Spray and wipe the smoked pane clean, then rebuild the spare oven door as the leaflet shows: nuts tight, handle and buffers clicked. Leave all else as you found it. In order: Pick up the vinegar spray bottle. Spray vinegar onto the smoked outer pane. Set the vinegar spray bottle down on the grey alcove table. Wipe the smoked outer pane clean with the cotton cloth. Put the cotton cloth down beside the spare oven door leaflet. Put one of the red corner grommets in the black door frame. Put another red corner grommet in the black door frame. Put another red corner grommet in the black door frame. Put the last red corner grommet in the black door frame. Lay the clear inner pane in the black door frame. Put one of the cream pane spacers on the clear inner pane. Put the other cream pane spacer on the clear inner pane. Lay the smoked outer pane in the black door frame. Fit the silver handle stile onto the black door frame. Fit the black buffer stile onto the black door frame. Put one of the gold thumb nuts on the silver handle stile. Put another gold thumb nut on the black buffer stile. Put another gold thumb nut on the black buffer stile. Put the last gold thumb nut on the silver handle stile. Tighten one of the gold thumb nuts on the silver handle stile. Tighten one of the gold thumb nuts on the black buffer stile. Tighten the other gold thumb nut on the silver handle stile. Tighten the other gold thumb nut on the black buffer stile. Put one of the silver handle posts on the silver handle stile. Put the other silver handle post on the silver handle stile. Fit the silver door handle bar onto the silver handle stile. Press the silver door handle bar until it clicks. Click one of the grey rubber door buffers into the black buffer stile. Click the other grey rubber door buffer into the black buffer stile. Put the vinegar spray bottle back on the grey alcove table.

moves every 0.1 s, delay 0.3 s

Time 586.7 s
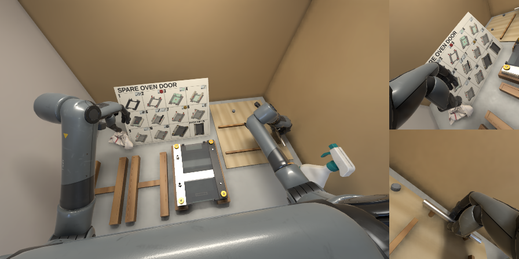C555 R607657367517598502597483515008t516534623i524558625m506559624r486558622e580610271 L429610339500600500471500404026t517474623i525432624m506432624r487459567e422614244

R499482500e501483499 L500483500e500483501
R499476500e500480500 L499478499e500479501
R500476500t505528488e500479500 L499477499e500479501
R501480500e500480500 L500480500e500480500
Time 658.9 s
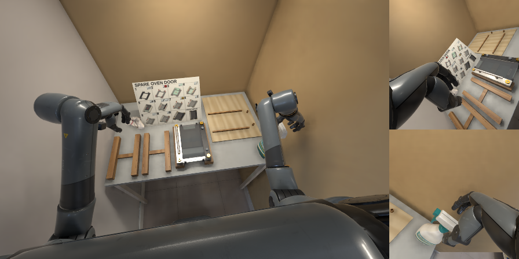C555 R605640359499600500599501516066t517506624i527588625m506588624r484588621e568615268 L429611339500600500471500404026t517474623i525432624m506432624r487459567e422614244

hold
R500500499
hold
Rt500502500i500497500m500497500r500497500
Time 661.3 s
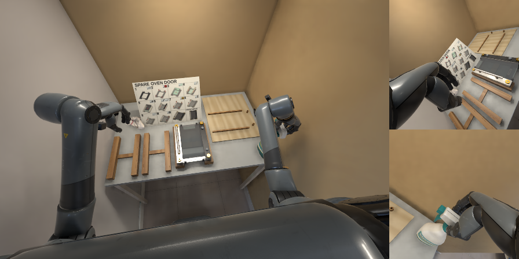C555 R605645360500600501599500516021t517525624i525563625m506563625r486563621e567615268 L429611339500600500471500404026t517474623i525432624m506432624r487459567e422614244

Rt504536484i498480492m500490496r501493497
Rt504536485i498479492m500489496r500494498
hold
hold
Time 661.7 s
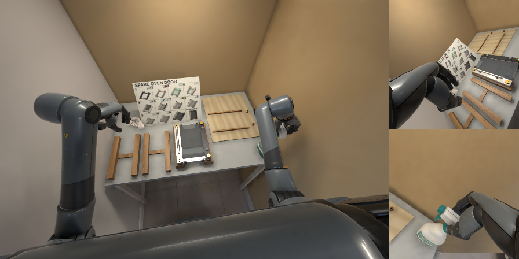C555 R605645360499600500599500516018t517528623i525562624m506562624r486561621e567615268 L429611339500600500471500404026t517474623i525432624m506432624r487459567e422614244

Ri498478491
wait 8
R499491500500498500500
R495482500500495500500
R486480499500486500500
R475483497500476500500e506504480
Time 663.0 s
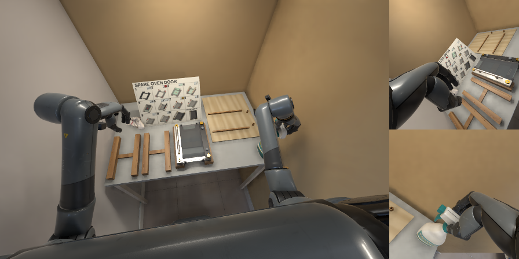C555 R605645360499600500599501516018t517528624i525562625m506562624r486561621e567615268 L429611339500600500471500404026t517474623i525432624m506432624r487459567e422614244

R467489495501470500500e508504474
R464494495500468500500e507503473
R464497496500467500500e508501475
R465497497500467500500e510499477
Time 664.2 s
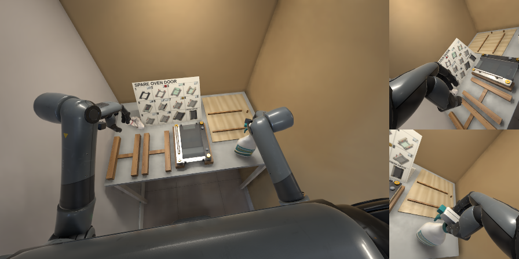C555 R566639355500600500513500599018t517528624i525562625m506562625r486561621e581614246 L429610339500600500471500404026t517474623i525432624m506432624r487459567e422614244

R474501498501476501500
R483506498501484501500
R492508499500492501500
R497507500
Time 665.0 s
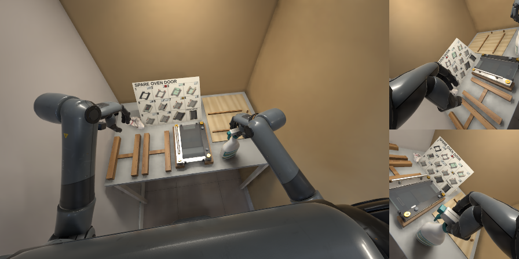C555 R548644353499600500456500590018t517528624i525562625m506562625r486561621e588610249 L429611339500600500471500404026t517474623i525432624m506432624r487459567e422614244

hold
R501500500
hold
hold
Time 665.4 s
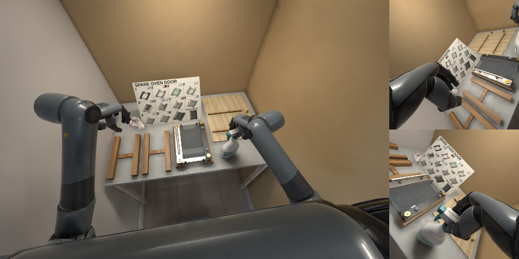C555 R548645354499600500457500590018t517528624i525562625m506562625r486561621e588610249 L429611339500600500471501404026t517474623i525432624m506432624r487459567e423614244

R500497500
hold
hold
hold
hold
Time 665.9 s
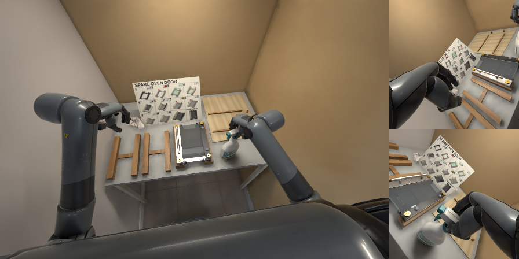C555 R548645354499600500457500590018t517528624i525562625m506562625r486561621e588610249 L429611339500600500471500404026t517474623i525432624m506432624r487459567e422614244

R500497499i498480491r500493497
hold
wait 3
R499499499t502521493i499488496m500494497r500497499 Lt500506500i501494500m500494500
Rt500502500i500499500m500499500r500499500 Lt500512500i501488500m500488500
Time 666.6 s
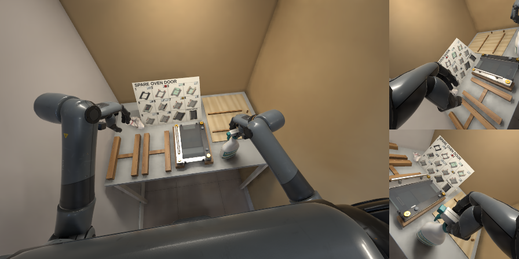C555 R548645354499600500457500590018t517528624i525562624m506562625r486561621e588610249 L429611339500600500471500404026t517474623i525432624m506432624r487459567e422614244

R500499499t500499500i500501500m500501500r500501500 Lt500517500i502484500m500484500
Rt500499500i500502500m500502500r500502500 Lt500518500i502482500m500482500
Rt500499500i500502500m500502500r500503500 L500500500t500518500i502483500m500482500
Rt500498500i500502500m500503500r500503500 Lt500518500i502482500m500482500
Rt500494500i501508500m500508500r499509500 Lt500517499i502484499m500483500
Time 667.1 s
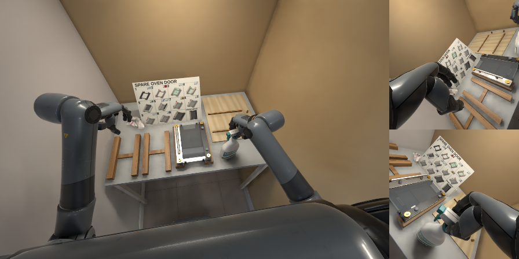C555 R548645354499600500457500590022t517525624i525564625m506563625r486562621e588610249 L429611339500600500471501404058t517490623i527416624m506416624r487459567e422614244

Rt500490499i501515499m500513499r499514500 Li501490499
Rt500487500i502518500m500516500
Rt500485500i502517500m500517500r499516500
Rt500483500i501516500m500517500r498518500
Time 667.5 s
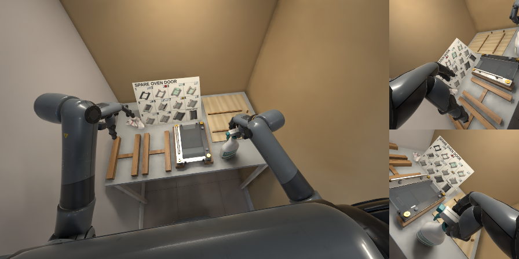C555 R548645354499600500457500590035t517520624i526572625m506571625r485571621e588610249 L429611339500600500471500404096t517511622i529394624m506394625r487459567e422614244

Rt500482500i501514500m500518500r498517500 Lt500501500
Rt500482498i501512500m500518500r499516499
Rt500487498i501509500m500514500r499514500
Ri501507499r499511500
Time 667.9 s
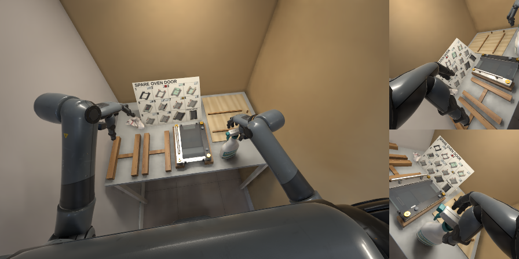C555 R548645354499600500457500590077t517500624i528594625m506593625r483592622e588610249 L429611339500600500471500404096t517513622i529394624m506393625r487459567e422614244

Ri501505498
hold
hold
hold
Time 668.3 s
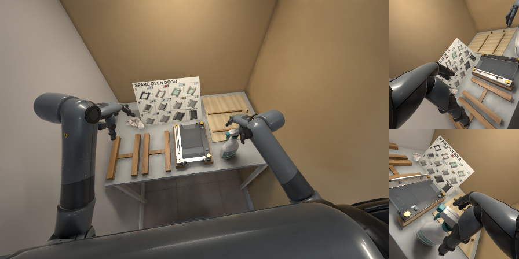C555 R548645354499600500457500590096t517487622i529605624m506607625r482607621e588610249 L429611339500600500471500404096t517513622i529394624m506393625r487459567e422614244

hold
R500497500
R500490500
R501479499
R504467496
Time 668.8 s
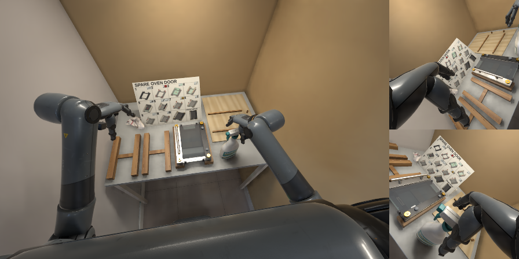C555 R548644354499600500457500590096t517487622i529602625m506607625r482607621e588610249 L429611339500600500471500404096t517513622i529394624m506393625r487459567e422614244

R509461491
R516462484
R519470480
R516480483
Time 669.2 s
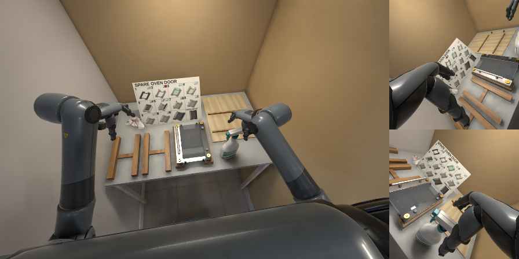C555 R551631352499600500457499590096t517487622i529602625m506607625r482607621e591609250 L429611339500600500471500404096t517513622i529394624m506393625r487459567e422614244

R510488489
R504495496
hold
hold
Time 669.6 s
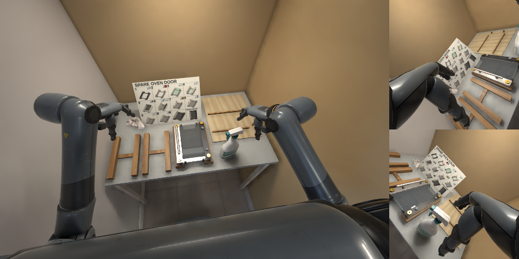C555 R557621345499600500457499590096t517487622i529602625m506607625r482607621e595606245 L429610339500600500471501404096t517513622i529394624m506393625r487459567e422614245

hold
hold
hold
hold
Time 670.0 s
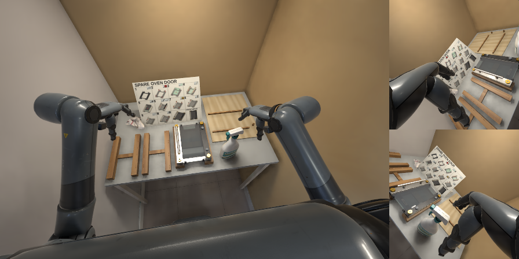C555 R557621345499600500457500590096t517487622i529602625m506607625r482607621e595606245 L429611339500600500471500404096t517513622i529394624m506393625r487459567e422614244

hold
hold
hold
hold
hold
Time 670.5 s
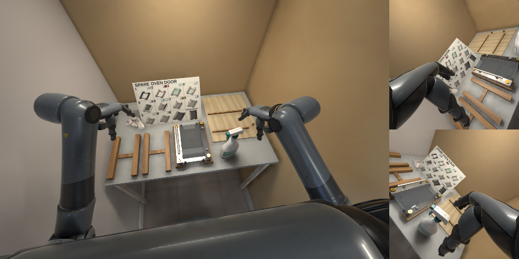C555 R557621345499600500457500590096t517487622i529602625m506607625r482607621e595606245 L429611339500600500471500404096t517513622i529394624m506393625r487459567e422614244

hold
hold
hold
hold
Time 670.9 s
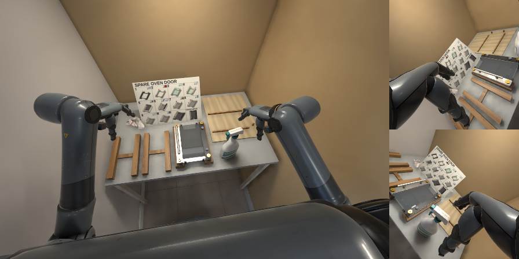C555 R557621345499600500457500590096t517487622i529602625m506607625r482607621e595606245 L429611339500600500471500404096t517513622i529394624m506393625r487459567e422614244

hold
hold
hold
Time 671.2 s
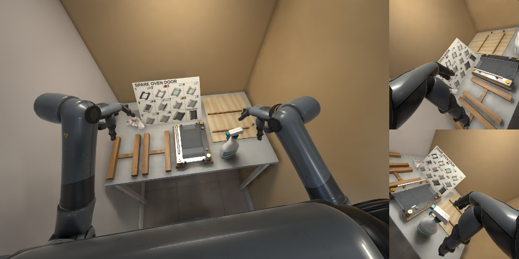C555 R557621345499600500457500590096t517487622i529602625m506607625r482607621e595606245 L429611339500600500471500404096t517513622i529394624m506393625r487459567e422614244

hold
hold
hold
hold
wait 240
done
